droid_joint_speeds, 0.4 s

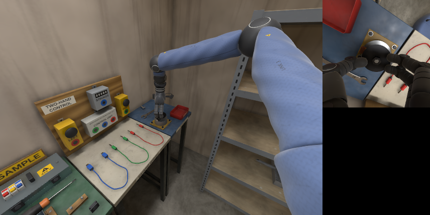R joints 116 27 -124 90 -69 23 -8, 855 -189 76, -1 0 -100, -93 37 0, 43, tips 0 -32 159, 15 34 160, -15 32 160. Torso joints 594. Base. Head -13 31. Camera 142 -25 582, 83 -20 -52, -23 -97 0

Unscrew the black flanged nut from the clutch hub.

[0.14, -0.09, -0.27, 0.04, 0.26, 0.12, -1.78, 0.68, 0.000, -0.003, 0.000, 0.000, 0.000, 0.000, 0.000, 0.000, 0.000, 0.003, 0.000, 0.000, 0.000, 0.00, 0.00]
